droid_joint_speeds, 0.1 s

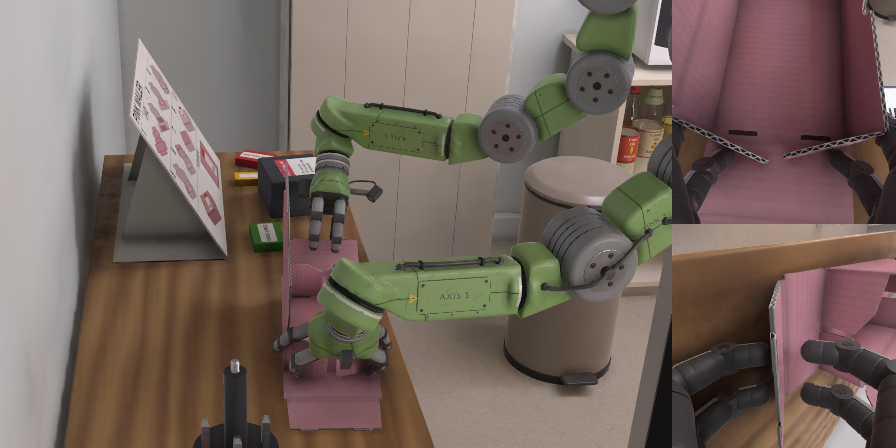R joints 26 -3 41 52 90 -124 -62, 506 -207 25, 17 71 -68, 5 68 73, 20, tips 18 -16 128, 18 20 130, -18 20 131, -18 -19 130. L joints 8 2 42 48 80 -121 35, 529 103 29, -1 -63 -78, -100 3 -1, 126, tips 19 75 146, 18 -80 144, -18 -50 147, -18 47 146. Torso joints 702. Base. Camera 725 1345 866, -14 -88 -45, -99 14 3

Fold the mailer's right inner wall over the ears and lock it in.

[0.00, -0.01, 0.01, 0.01, 0.01, -0.01, 0.01, 0.89, 0.000, 0.048, -0.007, 0.000, -0.027, 0.001, 0.000, -0.025, 0.001, 0.000, 0.028, 0.001, 0.00, -0.01, 0.01, 0.01, 0.01, -0.01, 0.01, 0.01, 0.000, 0.000, 0.000, 0.000, 0.000, 0.000, 0.000, 0.000, 0.000, 0.000, 0.000, 0.000, -0.002, 0.000, 0.000, 0.00]
